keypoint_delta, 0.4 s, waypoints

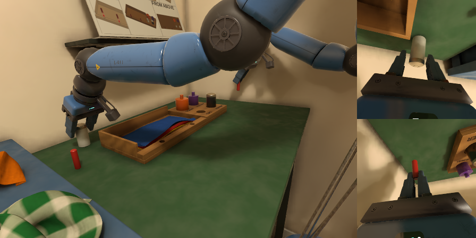R 265 132 882, -39 85 35, -67 0 -74, 13. L -305 194 524, -49 81 32, -55 0 -84, 50. Base. Camera 249, -2 33 94, 100 6 0

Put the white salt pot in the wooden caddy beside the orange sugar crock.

R500500501497500495504500502 L500500499509500514492501487 B500500500
